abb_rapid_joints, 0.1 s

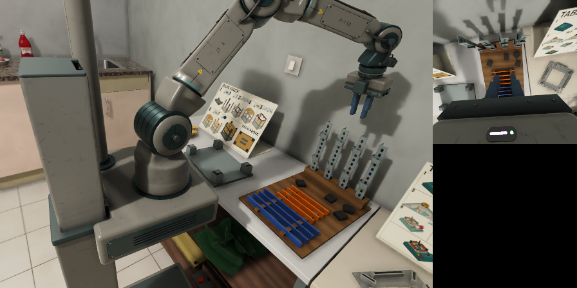R joints -6 34 -38 75 27 68 -34, 650 -167 386, 21 0 -98, 1 -100 0, 24. Torso joints 596. Base. Camera -148 -513 604, 52 71 -47, 83 -54 11
MoveAbsJ [-6.4,34.1,-38.1,75.2,27.4,67.6,-34.1], vmax, fine, tool0;
g_MoveTo 23.5;
Set_torso [596.5];
Set_base [0.0,0.0,0.0];

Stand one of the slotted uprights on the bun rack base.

MoveAbsJ [-8.5,37.9,-36.6,69.4,28.3,67.6,-29.1], vmax, fine, tool0;
Set_base [-0.1,0.0,0.0];
